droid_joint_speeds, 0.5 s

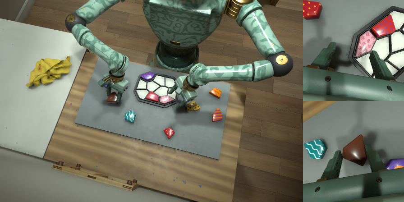R joints 84 45 -82 113 -164 105 50, 554 -213 89, 47 -12 -88, -25 -97 -1, 49. L joints 104 41 -107 120 -131 60 23, 489 78 92, 33 -38 -87, -75 -66 0, 71. Torso joints 263. Base. Camera 849 97 1097, -30 -12 -95, -28 96 -3

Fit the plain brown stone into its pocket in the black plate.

[0.53, -0.73, -0.62, -0.24, 0.28, 0.55, 1.40, 0.60, 0.09, 0.40, -0.07, 0.18, -0.27, 0.47, 0.58, 0.35, 0.002, 0.000, 0.000, 0.000]
